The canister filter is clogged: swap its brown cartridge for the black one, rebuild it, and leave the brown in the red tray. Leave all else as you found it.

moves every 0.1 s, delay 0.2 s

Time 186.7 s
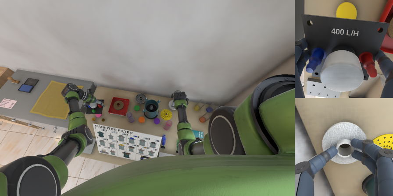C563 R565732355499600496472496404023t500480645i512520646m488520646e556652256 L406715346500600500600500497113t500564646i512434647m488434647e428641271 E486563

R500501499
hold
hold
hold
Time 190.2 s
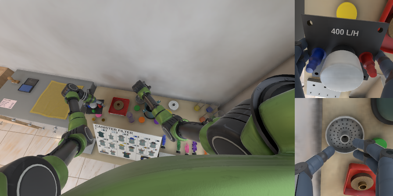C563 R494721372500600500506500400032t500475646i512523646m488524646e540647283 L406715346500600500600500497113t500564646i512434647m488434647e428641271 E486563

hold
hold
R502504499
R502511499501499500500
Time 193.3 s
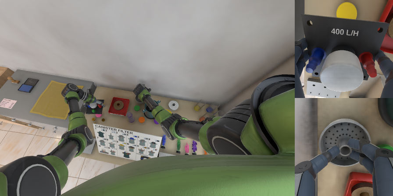C563 R494727372500600500506500400015t500484645i512515646m488516646e540647283 L406715346500600500600500497113t500564646i512434647m488434647e428641271 E486563

R501430498t500508497i500494498m500493498
R502433496t500509497i500493498m500492498
R502438491
R505450481m500492497
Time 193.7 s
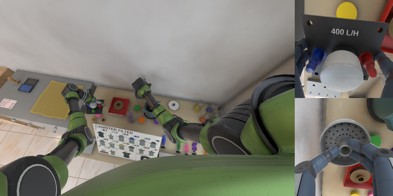C563 R494707372500600501506501400014t500485645i512515646m488516646e542648280 L406715346500600500600500497113t500564646i512434647m488434647e428641271 E486563

R508464469i500492497
R512478455
R515488444
R517495439
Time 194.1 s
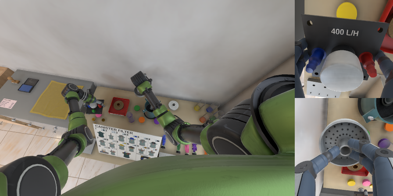C563 R495691366500600501506501400014t500485645i512515646m488516646e545649275 L406715345500600500600500497113t500564646i512434647m488434647e428641271 E486563

R517498441
R514501450
R510504463
R507505476
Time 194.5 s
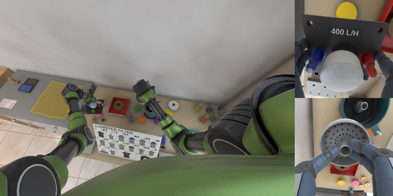C563 R499690350500600501506501400014t500485645i512515646m488516646e552652264 L406715346500600500600500497113t500564646i512434647m488434647e428641271 E486563

hold
hold
R501500498
hold
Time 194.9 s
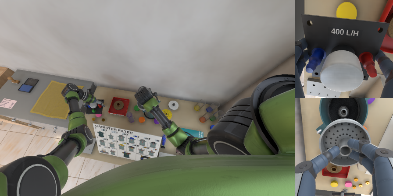C563 R502691340500600500506500400014t500485645i512515646m488516646e557652257 L406715346500600500600500497113t500564646i512434647m488434647e428640272 E486563

R501500499500501500500
hold
hold
hold
R506499500
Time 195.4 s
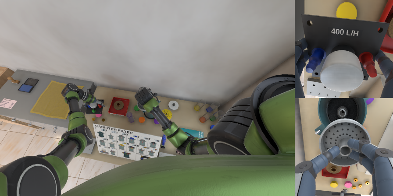C563 R502691340500600500506500400014t500485645i512515646m488516646e557652257 L406715346500600500600500497113t500564646i512434647m488434647e428641272 E486563

R514499500
R526501501499500501500
R536504502
R537511502499500501500
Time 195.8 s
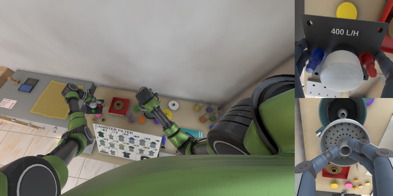C563 R505691340500600500505500400014t500485645i512515646m488516646e558652256 L406715346500600500600500497113t500564646i512434647m488434647e428641272 E486563

R532518502
R521520501
R511517500
R504510499
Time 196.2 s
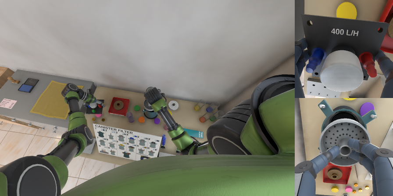C563 R515696341499600499505499400014t500485645i512515646m488516646e561652251 L406715346500600500600500497113t500564646i512434647m488434647e428641272 E486563

hold
R501501499
hold
hold
